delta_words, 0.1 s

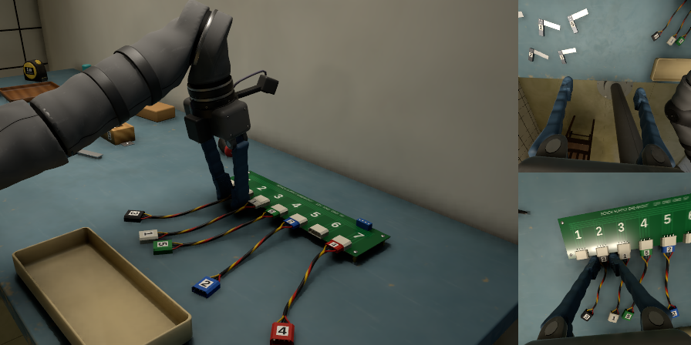R -40 337 675, 15 98 12, 66 0 -75, 19. L -406 105 708, 0 100 0, 56 0 -83, 124. Camera 359, 0 40 91, 100 0 0

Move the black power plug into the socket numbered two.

R left 1 near 1 tipaway 0 close 19 L right 0
